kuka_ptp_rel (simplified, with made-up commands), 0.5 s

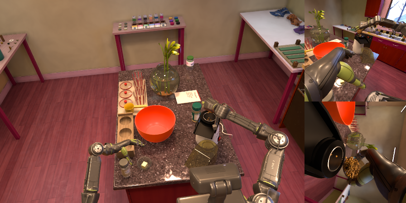R joints 111 37 -98 84 59 -54 -9, 684 -209 1210, 61 -51 -61, 64 77 1, 69, tips 15 7 124, 24 91 126, 6 90 126, -10 43 56, -22 42 51. L joints 64 76 -38 92 139 -81 -4, 404 295 1211, -32 -66 -69, -79 59 -20, 96, tips 15 12 123, 21 -106 124, 4 -106 125, -13 -107 122, -28 -104 102. Torso joints 451. Base. Camera -377 233 2267, 75 -4 -66, -12 -99 -7

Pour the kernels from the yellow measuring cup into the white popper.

R: PTP_REL {A1 -2.98, A2 5.06, A3 -0.95, A4 9.73, A5 -16.16, A6 7.83, A7 1.67}
R: GRIP(54.2)
